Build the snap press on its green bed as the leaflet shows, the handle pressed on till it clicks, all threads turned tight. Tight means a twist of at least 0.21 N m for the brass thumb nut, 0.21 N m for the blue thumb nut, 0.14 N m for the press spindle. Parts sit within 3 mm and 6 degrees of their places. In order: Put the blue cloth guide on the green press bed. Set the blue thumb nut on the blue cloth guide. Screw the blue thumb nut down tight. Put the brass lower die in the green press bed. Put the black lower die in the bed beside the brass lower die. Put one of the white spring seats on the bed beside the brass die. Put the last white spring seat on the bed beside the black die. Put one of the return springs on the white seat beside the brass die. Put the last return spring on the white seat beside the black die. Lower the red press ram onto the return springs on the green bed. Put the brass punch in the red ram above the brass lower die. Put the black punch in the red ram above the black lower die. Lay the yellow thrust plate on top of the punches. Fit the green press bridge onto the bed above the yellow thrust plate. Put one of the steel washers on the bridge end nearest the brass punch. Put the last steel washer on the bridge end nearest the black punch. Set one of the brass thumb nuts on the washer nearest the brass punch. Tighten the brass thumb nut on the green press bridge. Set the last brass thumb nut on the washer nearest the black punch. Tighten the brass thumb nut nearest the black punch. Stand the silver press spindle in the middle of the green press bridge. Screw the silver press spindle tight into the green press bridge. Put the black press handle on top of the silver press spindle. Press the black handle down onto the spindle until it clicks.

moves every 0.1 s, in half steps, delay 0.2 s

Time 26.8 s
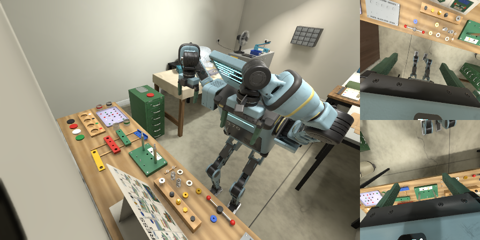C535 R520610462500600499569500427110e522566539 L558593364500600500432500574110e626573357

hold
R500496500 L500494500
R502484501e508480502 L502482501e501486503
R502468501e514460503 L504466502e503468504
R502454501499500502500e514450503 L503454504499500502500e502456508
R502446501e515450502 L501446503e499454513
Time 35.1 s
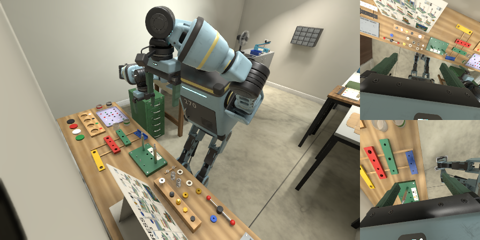C535 R455636470500600500571500570110e417602532 L490565373500600500428500569110e560546376

B510487502
B507490501
B504494501
hold
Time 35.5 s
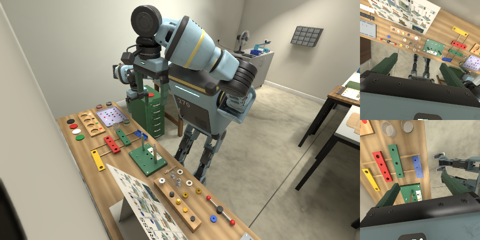C535 R446636471500600500571500571110e407602532 L482565374500600500427500569110e551546377

hold
hold
hold
hold
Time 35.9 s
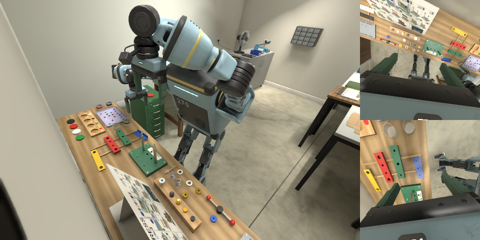C535 R446636471500600500571500571110e405602532 L482565374500600500427500569110e550546377

R500524500500500500460 L513522492500500500460
R504548498500500500460 L531544482500498500460
R507572497500500500460 L546566473500496500460
R505588496500500500460 L551578469500496500460
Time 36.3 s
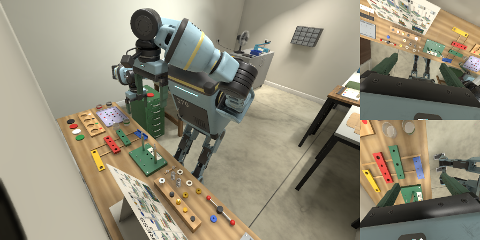C535 R446640471500600500571500571100e405603533 L484568373500600500427500568102e552546376

R504596498500500500460 L554584468500496500460e572540456
R503596499500500500460 L554584468500496500473e574540463
R502586501500500500468 L557582468500496500500e570544466
R502574501 L557584468501496498500e566546471
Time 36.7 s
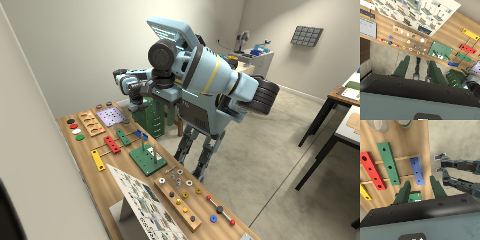C535 R446659470500600500571500571042e406612534 L495585366500600500425500566044e566554365

R500554500 L557586468501496498500e566548476
R500532500 L555584467500496500500e562548481
R500518500 L555582467500496500500e564546486
R500508500 L556584469500496500500
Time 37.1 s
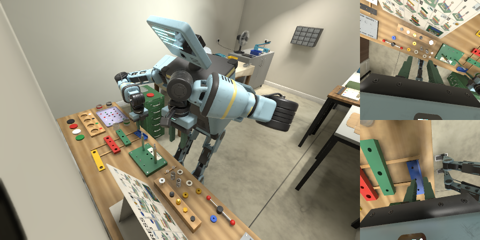C535 R446673470500600500571500571018e408619536 L508604359500600500423500564039e581565359

L556584469500496500500
L557586468
L555582467500496500500
L555582467500496500500
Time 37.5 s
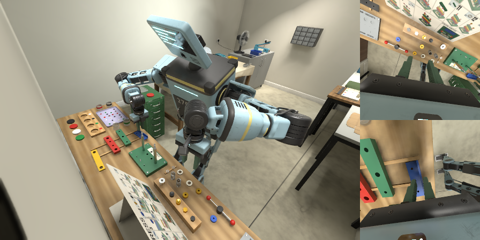C535 R447675470500600500571500571018e408620536 L520623352500600500421500562039e595576356

L557584468500496500500
L557584468500496500500e547532512
L557584468500496500500
R500500500 L554582468500496500500
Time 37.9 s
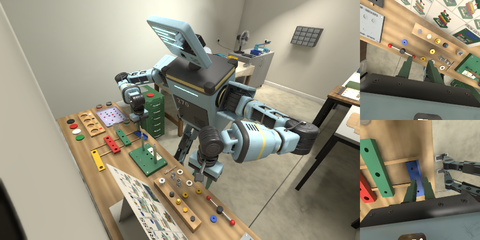C535 R447675470500600500571500571018e408620536 L533642345500600500419500559039e608586357

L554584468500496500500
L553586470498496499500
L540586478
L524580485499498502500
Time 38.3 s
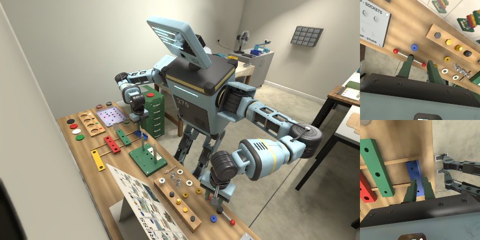C535 R447675470500600500571500571018e408620536 L545660338500600501418500557039e617593361

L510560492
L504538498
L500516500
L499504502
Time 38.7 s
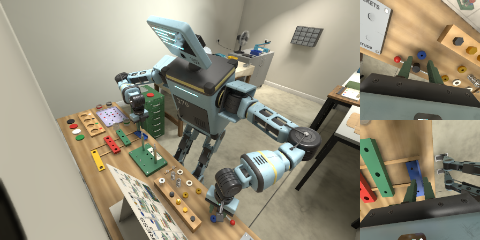C535 R447675470500600500571500571018e408620536 L550676335500600500417500556039e619598362

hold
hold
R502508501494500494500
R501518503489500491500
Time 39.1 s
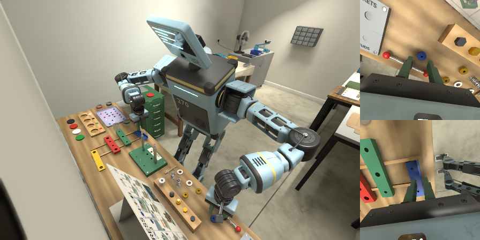C535 R447675470500600500571500571018e408620536 L550677335500600500417500556039e619598361

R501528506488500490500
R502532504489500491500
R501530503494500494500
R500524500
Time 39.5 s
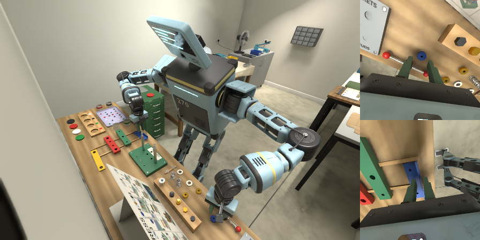C535 R447680471507600493571500571018e410620542 L550677335500600500417500556039e619598361

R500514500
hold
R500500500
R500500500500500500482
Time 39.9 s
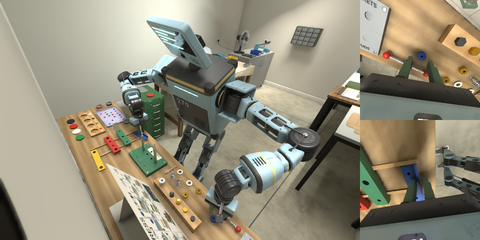C535 R447684471508599492571500571018e411621545 L550677335500600500417500556039e619598361

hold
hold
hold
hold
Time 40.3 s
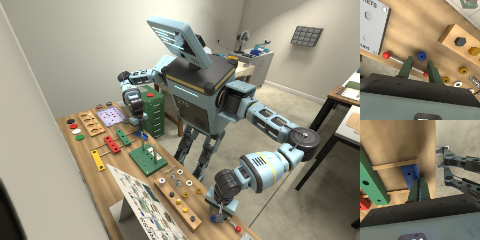C535 R447684471508599492571500571004e411621545 L550677335500600500417500556039e619598361

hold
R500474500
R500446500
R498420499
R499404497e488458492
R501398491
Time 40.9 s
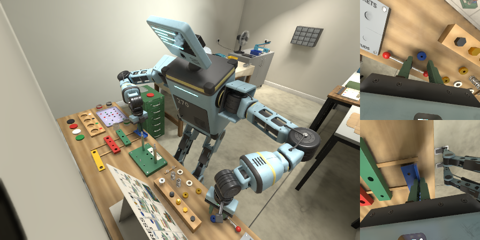C535 R447678471508599491571500571004e410619545 L550677335500600500417500556039e619598361

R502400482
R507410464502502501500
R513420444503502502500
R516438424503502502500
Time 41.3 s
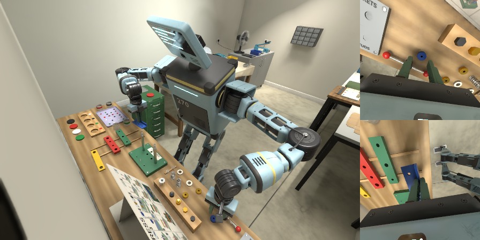C535 R447656469508599491571500571004e407611541 L550677335500600500417500556039e619598361

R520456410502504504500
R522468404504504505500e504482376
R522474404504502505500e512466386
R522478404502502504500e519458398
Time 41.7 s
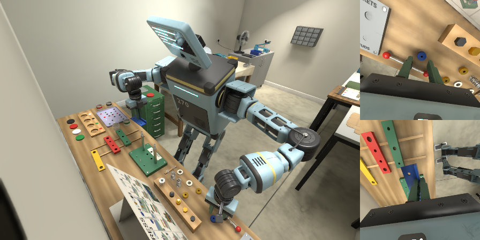C535 R450642453506600494572500569004e404608517 L550677335500600500417500556039e619598361

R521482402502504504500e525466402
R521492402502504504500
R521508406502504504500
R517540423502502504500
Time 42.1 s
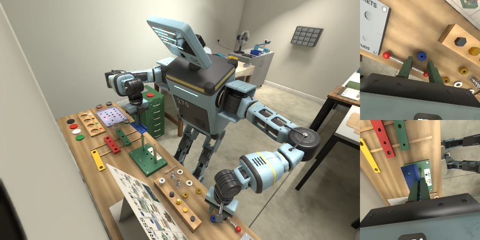C535 R455637432503600497574500568004e409600493 L550677335500600500417500556039e619598361

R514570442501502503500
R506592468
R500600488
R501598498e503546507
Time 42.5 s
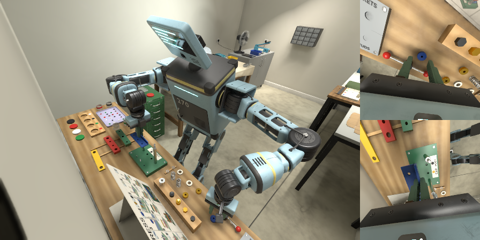C535 R459645414500600500575500566004e417603477 L550677335500600500417500556039e619598361

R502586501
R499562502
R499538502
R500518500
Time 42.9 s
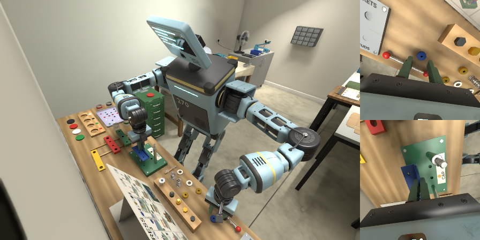C535 R460665413500600500575500566004e418613477 L550677335500600500417500556039e619598361

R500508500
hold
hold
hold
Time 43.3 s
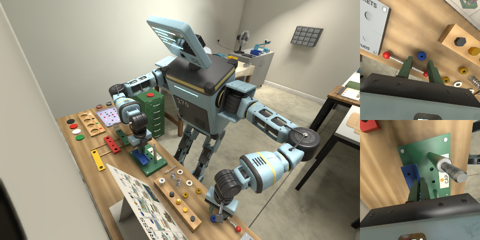C535 R459671413500600499576500566004e418616478 L550677335500600500417500556039e619598361

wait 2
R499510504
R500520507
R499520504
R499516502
